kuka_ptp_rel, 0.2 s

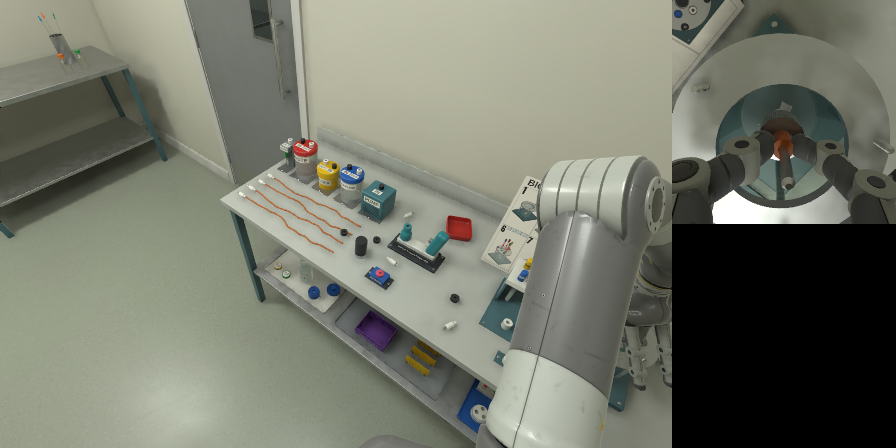R joints 0 50 -45 94 21 55 92, 557 -351 140, -1 -15 -99, -96 -29 5, 10, tips 0 -19 175, 30 126 156, 0 15 177, -30 126 156. Torso joints 787. Base. Camera 18 179 878, 67 20 -72, 28 -96 0

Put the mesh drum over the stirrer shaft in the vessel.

PTP_REL {A1 -0.03, A2 -0.07, A3 -0.05, A4 -0.03, A5 -0.09, A6 0.12, A7 0.00}
GRIP(0.0)
SET_thumb({thumb_x 0.0, thumb_y -19.3, thumb_z 8.8})
SET_middle({middle_x 0.0, middle_y 27.6, middle_z 15.5})
